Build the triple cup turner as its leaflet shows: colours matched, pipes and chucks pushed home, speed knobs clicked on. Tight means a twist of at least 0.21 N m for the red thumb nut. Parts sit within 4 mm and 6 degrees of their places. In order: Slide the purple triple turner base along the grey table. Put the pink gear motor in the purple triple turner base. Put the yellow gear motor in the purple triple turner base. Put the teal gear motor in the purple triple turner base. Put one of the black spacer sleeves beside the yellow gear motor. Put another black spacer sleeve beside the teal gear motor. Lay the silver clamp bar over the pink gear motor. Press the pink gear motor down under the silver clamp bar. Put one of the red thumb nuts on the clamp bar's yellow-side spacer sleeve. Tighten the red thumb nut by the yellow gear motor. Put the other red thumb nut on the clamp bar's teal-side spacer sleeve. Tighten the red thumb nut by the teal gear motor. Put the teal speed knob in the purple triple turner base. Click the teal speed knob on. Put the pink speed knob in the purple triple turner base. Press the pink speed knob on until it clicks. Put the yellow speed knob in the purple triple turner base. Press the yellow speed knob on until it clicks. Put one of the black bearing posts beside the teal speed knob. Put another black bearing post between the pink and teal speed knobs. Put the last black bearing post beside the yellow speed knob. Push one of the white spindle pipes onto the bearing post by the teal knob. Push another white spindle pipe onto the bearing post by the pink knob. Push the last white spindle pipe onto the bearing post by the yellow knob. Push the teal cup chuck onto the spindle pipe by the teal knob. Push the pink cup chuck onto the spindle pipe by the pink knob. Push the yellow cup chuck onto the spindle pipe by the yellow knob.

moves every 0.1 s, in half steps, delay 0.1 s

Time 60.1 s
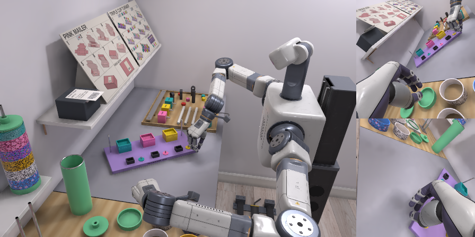C530 R526697530499600500423499437004t514537624i524556625m506556625r490540566l479539560e564634626 L481669416488594532531534411005t515463624i524443625m506444626r490460566l478461560e570641364

Re500486500
hold
hold
hold
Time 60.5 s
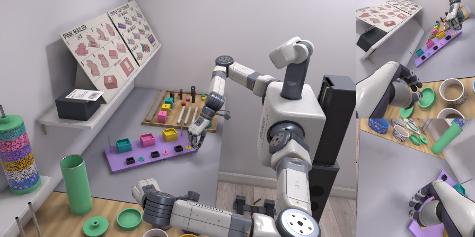C530 R526696530499600500423499437004t514537624i524556625m506556625r490540566l479539560e564632626 L481669416488594532531534411005t515463624i524443625m506444626r490460566l478461560e570641364

hold
R480498504500500503500
R459494507501500504500
R427488516502500509500
R403484520502502512500
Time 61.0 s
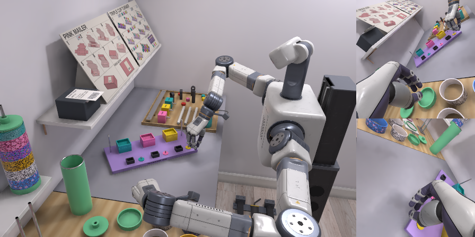C530 R521695531498600500423498437004t514537624i524556625m506556625r490540566l479539560e564632625 L481669416488594532531534411005t515463624i524443625m506444626r490460566l478461560e570641364

R379480526501502517500e486488486
R367478527501502520500e479488481
R361476529501502520500e475490479
R359476530502504519500e468496474
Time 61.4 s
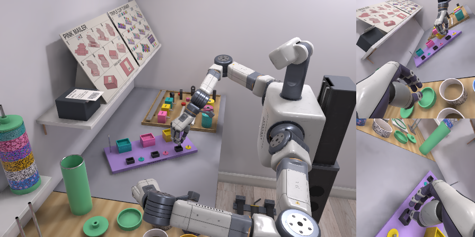C530 R498691536487599501422491437004t514537624i524556625m506556625r490540566l479539560e560630622 L481669416488594532531534411005t515463624i524443625m506444626r490460566l478461560e570641364

R360478532502504519500e466500471
R359480530501504520500e461502465
R358480529501502520500e461502462
R359482527501502520500e459502456
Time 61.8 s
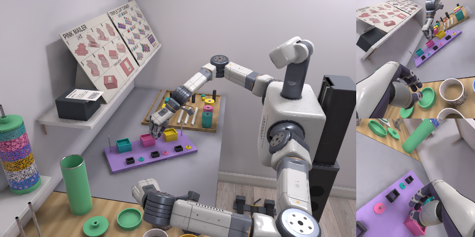C530 R471687541476597503423483439004t514537624i524556625m506556625r490540566l479539560e553629616 L481669416488594532531534411005t515463624i524443625m506444626r490460566l478461560e570640364

R361492529502502519500
R359504527501504520500
R361526526502504522500
R368542525502504522500e446552425
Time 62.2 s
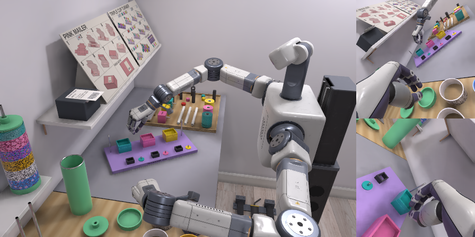C530 R445686547465594504424474440004t514537624i524556625m506556625r490540566l479539560e544634606 L481669416488594532531534411005t515463624i524443625m506444626r490460566l478461560e570641364

R381550522502502519500
R399548518503502516500
R432544512
R459538507501502507500
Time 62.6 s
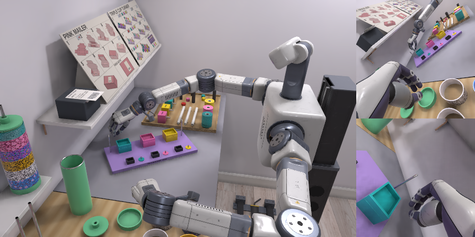C530 R423694551455589506427467441004t514537624i524556625m506556625r490540566l479539560e536645591 L481669416489594532531534411005t515463624i524443625m506444626r490460566l478461560e570641364

R485524504
R496512501
R500502500
hold
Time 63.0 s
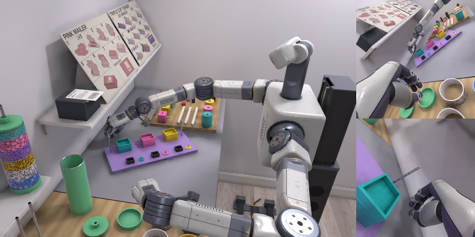C530 R420698552453588506427465441004t514537624i524556625m506556625r490540566l479539560e536649589 L481669416488594532531534411005t515463624i524443625m506444626r490460566l478461560e570641364

hold
R500518500
R500538500
R502554496
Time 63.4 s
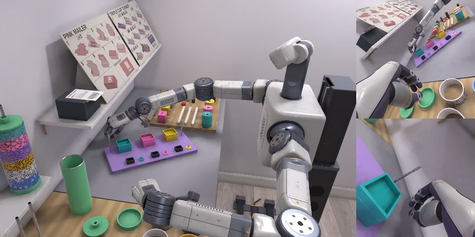C530 R420701552453588506427465441004t514537624i524556625m506556625r490540566l479539560e536651588 L481669416488594532531534411005t515463624i524443625m506444626r490460566l478461560e570641364

R503552487500498500500
R507536476
R512516467500494500500
R513500453500490500500e495494494
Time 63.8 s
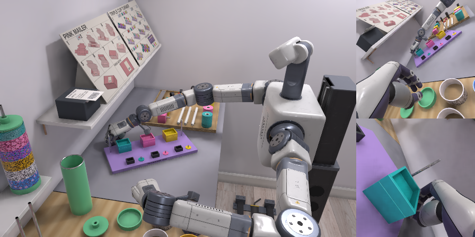C530 R421708549453588506428465440003t514537624i523555625m506556625r490540566l479539560e536655586 L481669416489594532531534411005t515463624i524443625m506444626r490460566l478461560e570641364

R518500436499482498500e495500488
R522500417499478498500e497506484
R528502405499476498500i502503501
R531502402500476497500i502505501
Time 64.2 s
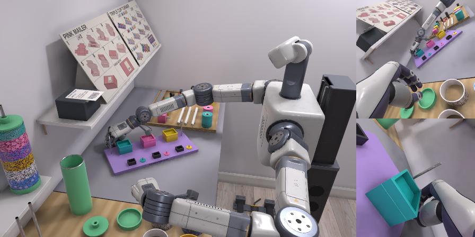C530 R422707541452588502434465434002t514537624i521552624m506556625r490540566l479539560e535655584 L481669417489594532531534411005t515463624i524443625m506444626r490460566l478461560e570641364

R534504402500474497500i503507502
R535504407500474497500i504508502
R539504406499474498500i504510503
R542504406499474498500i505511503
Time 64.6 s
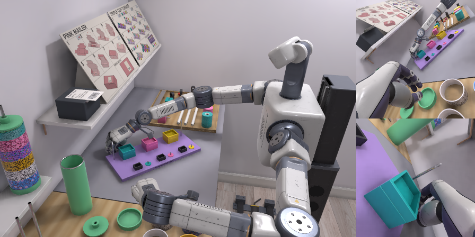C530 R426707530452588496443465426001t515537624i522550623m506556625r490540566l479539560e535658582 L481669417489594532531534411005t515463624i524443625m506444626r490460566l478461560e570641364

R545506406499474498500i506512504
R546506408500474497500i506513504
R549506411500474497500i506515505
R553508410500472497500i506516505e499508486
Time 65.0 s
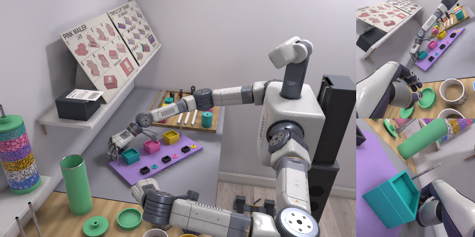C530 R431707518453588489453465419001t515537624i523550623m506556625r490540566l479539560e535660580 L481669417489594532531534411005t515463624i524443625m506444626r490460566l478461560e570641364

R556508410500472497500i507517505
R559508411500472497500i507518504
R561510414500472497500i507519504
R564510417500474497500i507520504
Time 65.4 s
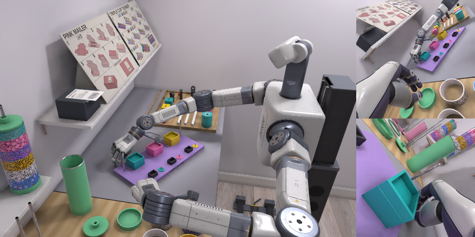C530 R437707508455588483465465413001t515537624i523551624m506556625r490540566l479539560e535661578 L481669417489594532531534411005t515463624i524443625m506444626r490460566l478461560e570640364

R566510420500474497500i507522505
R569510420500472497500i507523505
R572510423499472496500i507523505
R573510425499472496500i508523505
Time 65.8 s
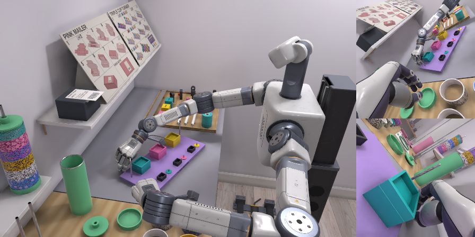C530 R445707498457588477478465409002t515537624i523553624m506556625r490540566l479539560e535663578 L481669417489594532532534411005t515463624i524443625m506444626r490460566l478461560e570640364

R574510429500472497500i508524504e501508494
R577510429502472496500e501506494
R579510433502472496500i508523504
R574510439502476496500i508523504
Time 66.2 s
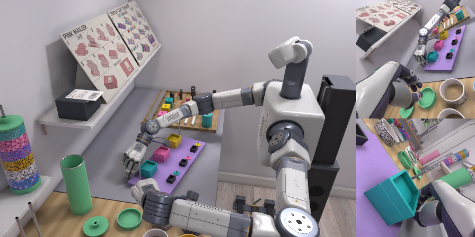C530 R454707490461588472490465407003t515537624i523555625m506556625r490540566l479539560e536664577 L481669417489594532532534411005t515463624i524443625m506444626r490460566l478461560e570641364

R563510448500478497500
R536510462i508522503
R511508476
R491500486
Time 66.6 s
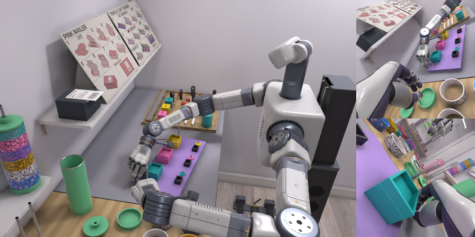C530 R459706486464588469497465406004t515537624i524557626m506556625r490540566l479539560e536666576 L481669417489594532531534411005t515463624i524443625m506444626r490460566l478461560e570641364

R481488492
R483464496i505515501
R489444499i502506500
R494442502i496490499e489462506
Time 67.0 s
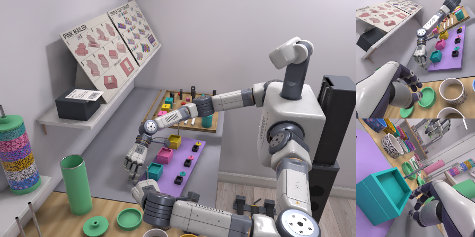C530 R456701484465588468498466406014t515537624i531577628m506556625r490540566l479539560e534663572 L481669416488594532532534411005t515463624i524443625m506444626r490460566l478461560e570641364

R497454503i494482498
R498476501i495483497
Ri497490498
hold
